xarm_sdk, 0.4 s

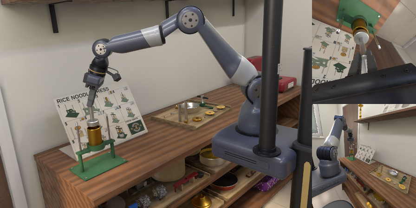R 532 455 283, 24 24 -94, -70 71 0, 15. Base. Camera -468 1009 597, 71 -64 -29, -68 -73 -7
arm.set_servo_cartesian([532.0, 455.2, 282.6, 179.7, 20.1, -135.6])
arm.set_gripper_position(116)
base.move(0.0, 0.0, 0.0)

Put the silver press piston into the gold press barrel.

arm.set_servo_cartesian([532.9, 455.1, 276.6, 179.3, 20.3, -135.3])
arm.set_gripper_position(62)
